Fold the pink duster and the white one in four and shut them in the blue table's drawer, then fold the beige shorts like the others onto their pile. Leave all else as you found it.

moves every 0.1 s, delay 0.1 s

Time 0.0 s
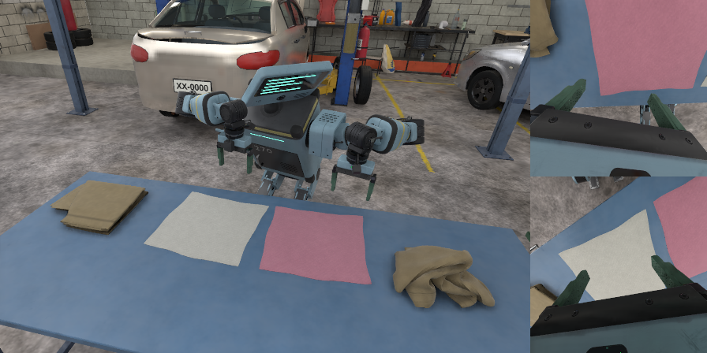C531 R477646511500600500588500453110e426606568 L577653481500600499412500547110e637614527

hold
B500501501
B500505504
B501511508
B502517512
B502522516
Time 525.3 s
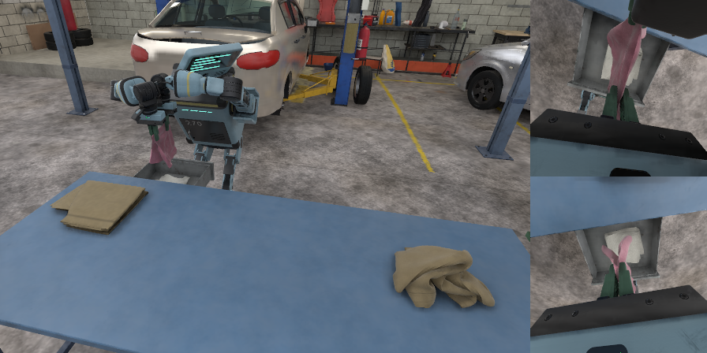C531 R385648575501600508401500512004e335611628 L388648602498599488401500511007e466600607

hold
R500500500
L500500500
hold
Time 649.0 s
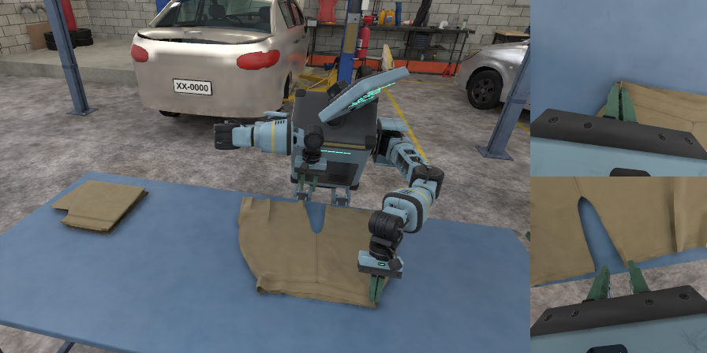C531 R549667508500600500401500516037e473618519 L581689402492592462402500521003e637639480

R538500491499499500503
R538501492
R539500493500499500504
R539500493
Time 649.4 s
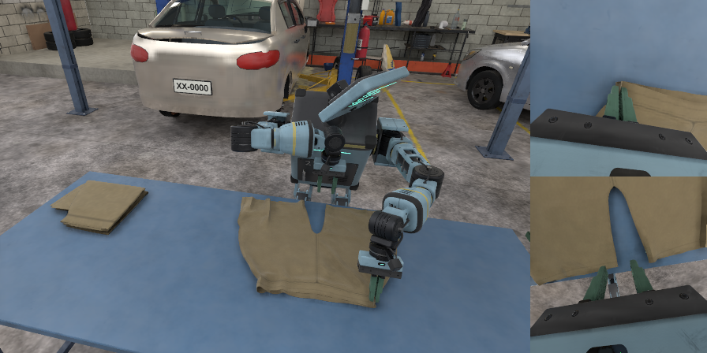C531 R564667505500600500401500515044e485617513 L581689402492592462402500521003e637639480

R539500493500499499503
R538500493
R537500494499499500500
R532500495
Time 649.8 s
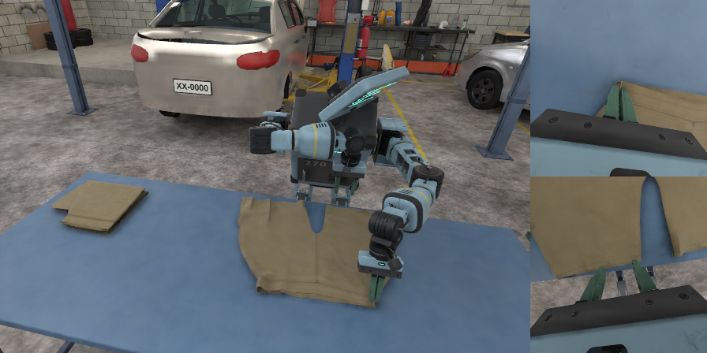C531 R581667504500600501401500514047e502616509 L581689402492592462402500521003e637639480

R526500497499499500503
R517500498500500499500
R511500499500500499500
R505500499
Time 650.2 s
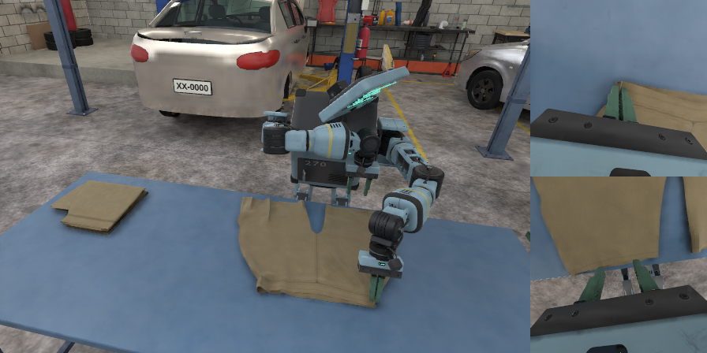C531 R591667503500600500401500513050e513616508 L581689402492592462402500521003e637639480

hold
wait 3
B500501499
L500500500500499500500 B499502499
B499503498
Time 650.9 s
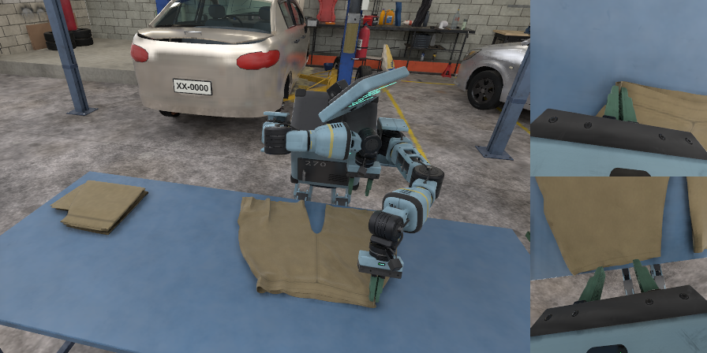C531 R591667503500600500401500513050e514616508 L581689402492592462402500521003e637639480

B499504497
L500500500500499500500 B499505496
B499506496
L500500500500499500500 B499506495
